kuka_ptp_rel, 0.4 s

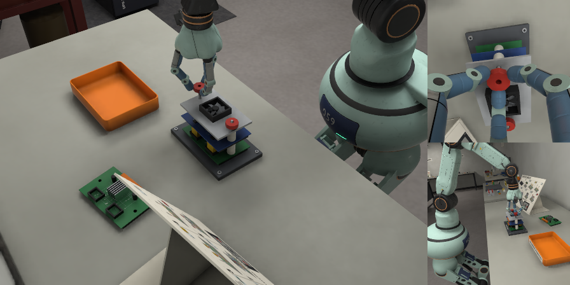R joints 10 9 111 2 50 -161, 405 -72 136, 1 0 -100, -86 51 -1, 23, tips 0 -20 147, 17 10 146, -17 9 147. Torso joints 212. Base. Camera 751 629 732, -34 -63 -70, -88 48 0

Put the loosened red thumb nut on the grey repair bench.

PTP_REL {A1 5.55, A2 -2.66, A3 4.81, A4 1.19, A5 -1.99, A6 18.82}
GRIP(7.9)
